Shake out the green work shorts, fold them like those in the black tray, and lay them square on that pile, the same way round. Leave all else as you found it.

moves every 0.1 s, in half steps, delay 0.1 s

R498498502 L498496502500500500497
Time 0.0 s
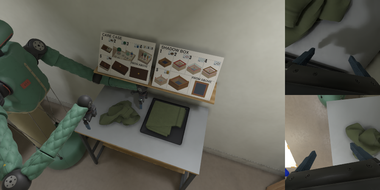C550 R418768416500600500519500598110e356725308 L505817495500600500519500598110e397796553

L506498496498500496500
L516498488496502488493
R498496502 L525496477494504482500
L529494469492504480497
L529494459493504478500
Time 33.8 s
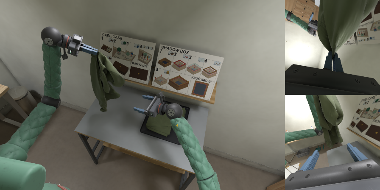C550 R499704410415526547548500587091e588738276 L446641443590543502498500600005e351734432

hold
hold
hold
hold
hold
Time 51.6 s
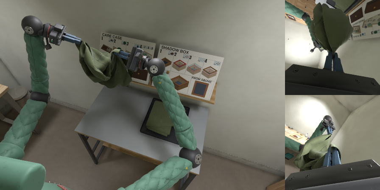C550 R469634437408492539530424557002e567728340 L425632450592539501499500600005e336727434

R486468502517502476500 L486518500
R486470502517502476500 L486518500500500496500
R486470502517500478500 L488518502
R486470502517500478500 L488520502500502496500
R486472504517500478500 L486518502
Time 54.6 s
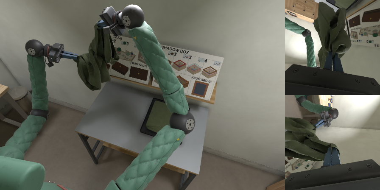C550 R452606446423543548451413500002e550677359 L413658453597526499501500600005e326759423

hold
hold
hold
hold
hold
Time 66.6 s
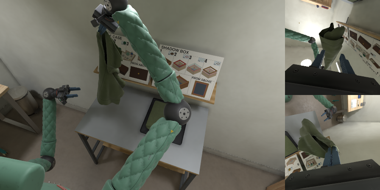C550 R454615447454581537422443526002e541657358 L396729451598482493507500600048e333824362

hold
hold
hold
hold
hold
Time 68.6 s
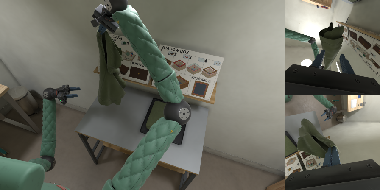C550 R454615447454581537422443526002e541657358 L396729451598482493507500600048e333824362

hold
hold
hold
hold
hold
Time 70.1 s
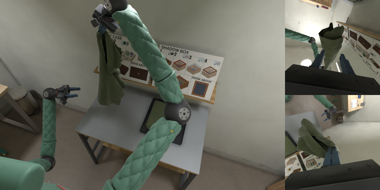C550 R454615447454581537422443526002e541657358 L396729451598482493507500600048e333824362

hold
hold
hold
hold
hold
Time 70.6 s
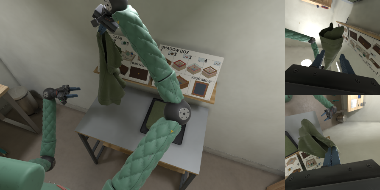C550 R454615447454581537422443526002e541657358 L396729451598482493507500600048e333824362

hold
hold
hold
hold
hold
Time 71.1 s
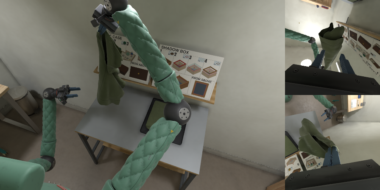C550 R454615447454581537422443526002e541657358 L396729451598482493507500600048e333824362

hold
hold
hold
hold
hold
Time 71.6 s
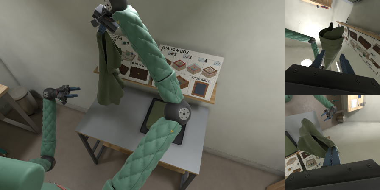C550 R454615447454581537422443526002e541657358 L396729451598482493507500600048e333824362

hold
hold
hold
hold
hold
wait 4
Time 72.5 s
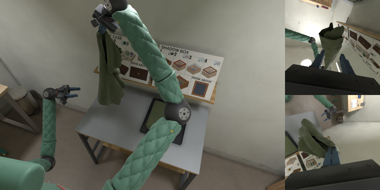C550 R454615447454581537422443526002e541657358 L396729451598482493507500600048e333824362

hold
hold
hold
hold
hold
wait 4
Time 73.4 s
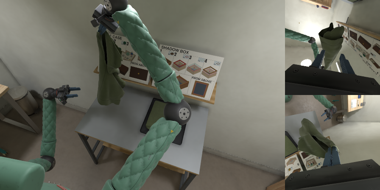C550 R454615447454581537422443526002e541657358 L396729451598482493507500600048e333824362

hold
hold
hold
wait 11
L506494492498496502503
L516492484498492506505
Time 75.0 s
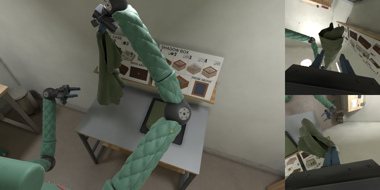C550 R454615447454581537422443526002e541657358 L397729451598482493507500600048e333824362

L529488475498488510500
R502496496500500500500 L537484471498486512500
L543482465496484514500
R500496496 L547482463496482516504
L547484461496480516500e502500502
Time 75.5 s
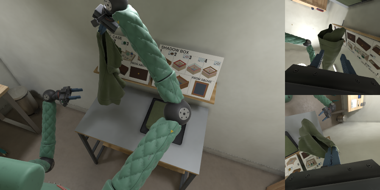C550 R454615447454581537422443526002e541657358 L405726444599492505495503600058e330825360

L547482461496480516500e508498506
L547482461496480516500e512496512
L545482463496482516505e512492518
L543484463496482516500e516490520
L545482463496482516500e521488525
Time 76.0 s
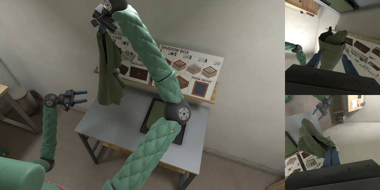C550 R454615447454581537422443526002e541657359 L418723434597508524475505597062e332824362

L543482463496482516500e527486529
L539484467496484514503e529486529
L529486473496486512500e525488525
L521488478498490508500
L510494488
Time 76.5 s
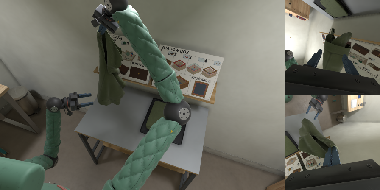C550 R454615447454581537422443526002e541657359 L427719427591519537462505592065e338821368

hold
hold
L498496496
hold
hold
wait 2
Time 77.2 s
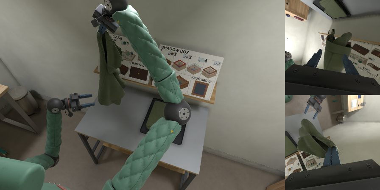C550 R454615446454581537422443526002e541657359 L428719427591520537462505592065e339821369

hold
hold
hold
hold
L498500498500502496500
L500502496500504490495
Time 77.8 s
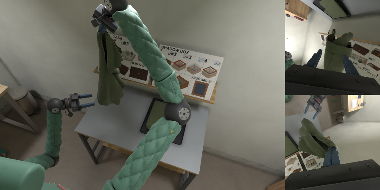C550 R454615447454581537422443526002e541657359 L428720427592518536463505593065e339821368

L500508496500506480500
L500510494501510472493
L500512494501510468500
L502512492501512468497e528534423
L502512492499512468500
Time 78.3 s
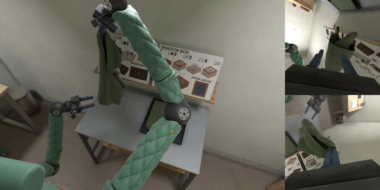C550 R454615446454581537422443526002e541657359 L428723426596495527474513596055e342830352

L500512492499514466497
L500512494497514466500
R498496498 L500512494497514468496
L500510494497514468500e539512449
L500510492497516468500e545510453
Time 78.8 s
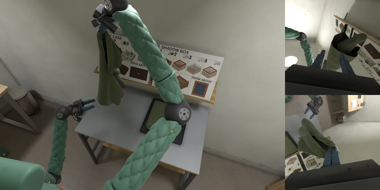C550 R454615447454581537422443526002e541657359 L429726424593468516491521597048e349835335

L500510492495518470500e547506457
L500510494495518470495e547504465
L502508494493520472500e549500471
L504508494493520472497
L504506494493522474500
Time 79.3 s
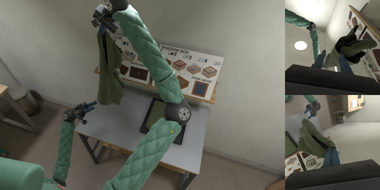C550 R454615447454581537422443526002e541657359 L430729423584445503513527595040e361836324

L506508496491522474500
L508506498491524476500e526496501
L510506498491524476496e504498512
L510504500491526478500e506498514
L512504500489526478500e512496514
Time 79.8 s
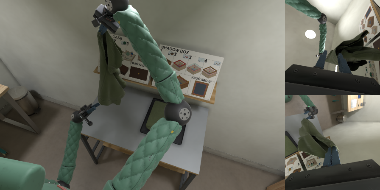C550 R454615446454581537422443526002e541657359 L432732423571430493537529588036e367836322

L512500500488526482500e516494516
L512500500490524484500e508496518
L510498500492520486500e510494518
L506500500494514490500
hold
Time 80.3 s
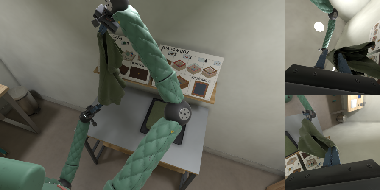C550 R454615446454581537422443526002e541657359 L436732424559420487557530576036e369835324

hold
hold
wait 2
L494498500
L494498502
hold
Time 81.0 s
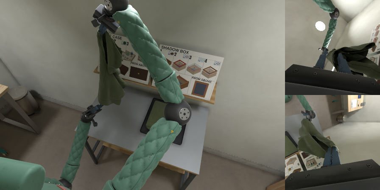C550 R454615446454581537422443526002e541657359 L435732424559420487557530576036e369835325

hold
hold
hold
hold
hold
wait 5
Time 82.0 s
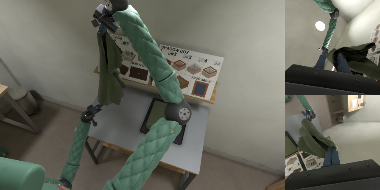C550 R454615446454581537422443526002e541657359 L435732424559420487557530576036e369835325

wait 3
L490502494502496502500
L482508492506492506500
L468516487510488512500
L458522487514484516503
L450528489516482520500
L446526493517480522505
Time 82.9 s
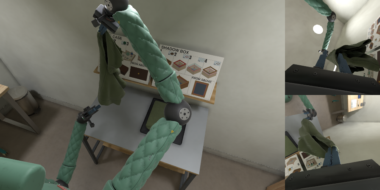C550 R454615446454581537422443526002e541657359 L429737422567427487547529584039e358837323

L446522501517480522500
L446516507517482522500
L444516515517484524500
L442512519517486524504
L441510525517486524500
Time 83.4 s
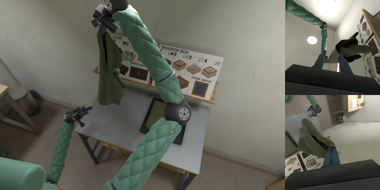C550 R454615447454581537422443526002e541657359 L416742424583445489527523594045e338837326

L437510528517486526500
L439510529517488526500
L435510534519490528503
L437508538519492526500
L437506542517492526500
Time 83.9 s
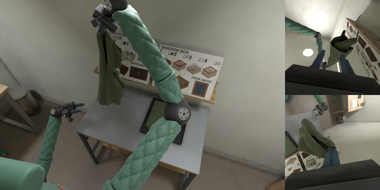C550 R454615447454581537422443526002e541657359 L400745432594468492513511599048e316832337

L443506543515494526500
L449504543515494524500
L459502535514496518500
L473500521508498512503
L488498510
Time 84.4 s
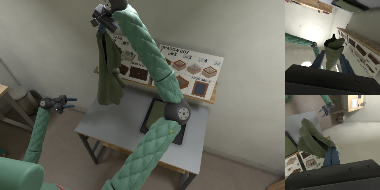C550 R453615447454581537422444526002e541657359 L386747443599488493507500600048e302825347

hold
L502498498500500502500
hold
hold
hold
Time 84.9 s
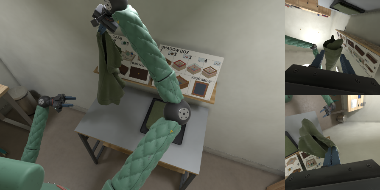C550 R454615447454581537422444526002e541657359 L386748444599490493507500600051e301824348

hold
L502496496
L506496496
L506496496
L504496496
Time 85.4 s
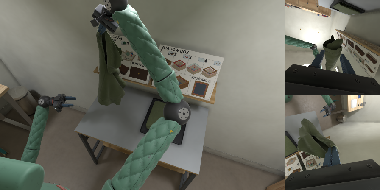C550 R454615447454581537422444526002e541657359 L386747444599490493507500600051e301824348

hold
hold
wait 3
R500448490
R502396482
R513358470
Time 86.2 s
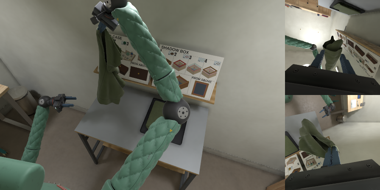C550 R454603445454581537422444526002e537650359 L386747444599490493507500600051e301824348

R521380466
R505502478
R476650495e558602511
R460748513e578658518 L506500502500500500500
R450786519e570676518
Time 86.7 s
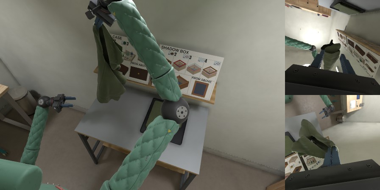C550 R450625443455581538422444526002e543659358 L386748444599490494507500600051e301824348

R448762513e550656513
R488572492
R545330471
R571206458
R569218460
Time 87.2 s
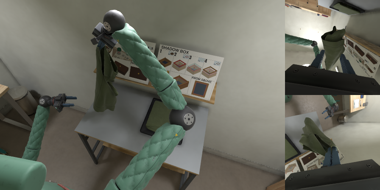C550 R453619442454581537422443526002e545659356 L386747444599490493507500600051e301824347

R557288477
R510484504
R463674527e548608519
R439780537
R427804528
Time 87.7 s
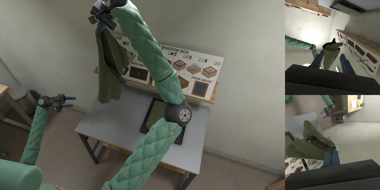C550 R450631444454581538422444526002e546662357 L387748445599490494507500600051e301824348

R446702509
R502468484 L496494490
R553268465
R571206460e438336487
R571228468e422338484
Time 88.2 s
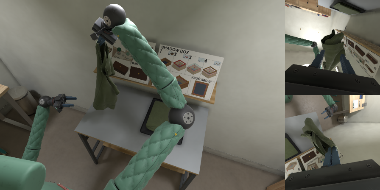C550 R454613440454581537422443526002e543656356 L386747443599490493507500600051e301824347

R540364489
R490564512
R453730533
R445788533
R444788519e556672513
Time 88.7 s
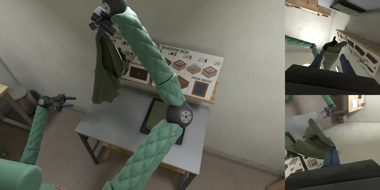C550 R451630444455581538422444526002e547666357 L387748445599490494507500600051e302824348

R470640497e526586505
R506442480e488476504
R527310475e460402505
R525310479e450396507
R516354492
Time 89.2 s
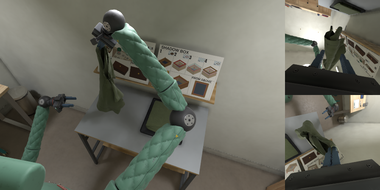C550 R451619441454581537422444526002e546661357 L386747443599489493507500600051e301824347

R510402502
R508446506
hold
hold
hold
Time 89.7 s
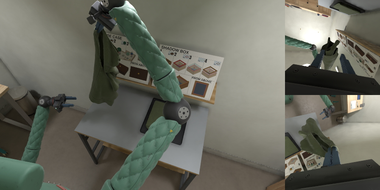C550 R452610442454581537422444526002e540653357 L386748444599490493507500600051e301824348

hold
hold
hold
hold
R502496496
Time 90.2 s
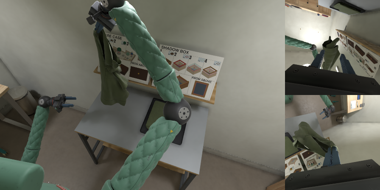C550 R452610442454581537422444526002e540653357 L386748444599490493507500600051e301824348

hold
hold
hold
hold
hold
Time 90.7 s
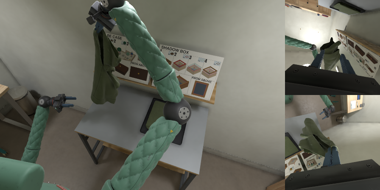C550 R452610442454581537422444526002e540653357 L386748444599490493507500600051e301824348

hold
hold
hold
hold
hold
